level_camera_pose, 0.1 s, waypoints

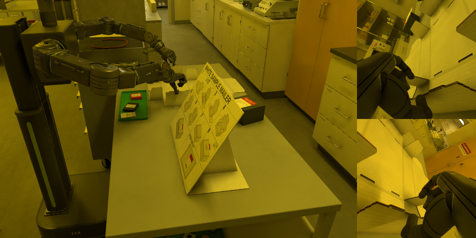R -1 551 1263, 40 91 10, 30 -23 92, 19, tips 15 20 87, 13 65 91, 5 37 62, -8 34 56, -17 33 50. L -50 550 1607, 41 91 1, -54 24 81, 19, tips 15 -20 88, 13 -66 91, 5 -37 62, -8 -34 55, -18 -32 50. Base. Camera 621, -1 49 87, 100 2 0
R500638566540591510530477592019t500500500i500500500m500500500r500500500l500500500 L488638652541591501446524581019t500500500i500500500m500500500r500500500l500500500 B500500500

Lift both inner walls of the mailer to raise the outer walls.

R499647577536593507539479590027t503492503m500500501l499500500 L490646640537593503438522576027t503508502i500500499m500500501r500501500
